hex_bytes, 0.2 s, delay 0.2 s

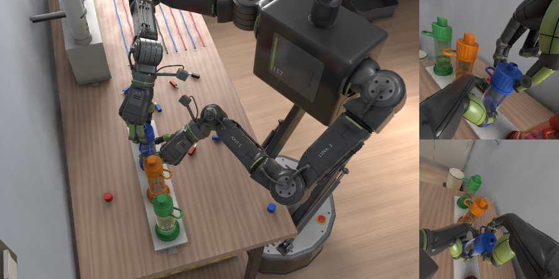R -175 943 708, 0 100 -1, -34 0 -94, 41, tips 10 17 124, 25 72 125, 7 75 125, -10 42 57, -22 41 51. L -176 1041 709, -78 57 26, 31 -1 95, 42, tips 12 -18 124, 24 -74 126, 7 -76 126, -10 -43 56, -22 -42 51. Base. Camera 1120, 0 81 58, 100 0 0

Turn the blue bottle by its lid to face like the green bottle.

7F67F67FD800802749B9A7FD7A88277FC83481A80182881A8008008008008008007F7800808800800800B4E7B48F482681676681A80D759828800800800800800800800800800
